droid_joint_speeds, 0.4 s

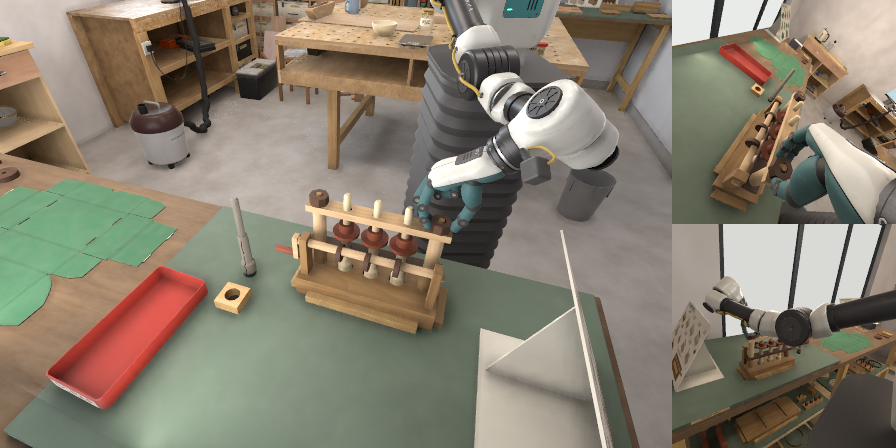R joints 56 -8 40 -40 -113 110, 579 -255 228, 0 0 -100, -39 -92 0, 28, tips 14 26 124, 24 68 125, 6 70 125, -10 43 56, -22 42 51. Torso joints 447. Base. Camera 1037 -431 607, -76 0 -65, -1 100 1

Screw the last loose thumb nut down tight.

[-0.31, -0.04, 0.57, -0.21, 0.21, -0.77, 0.56, 0.000, -0.021, 0.001, 0.001, 0.025, -0.002, -0.001, 0.021, 0.001, 0.001, -0.001, 0.009, -0.001, -0.002, 0.009, 0.000, 0.000, 0.000, 0.000]
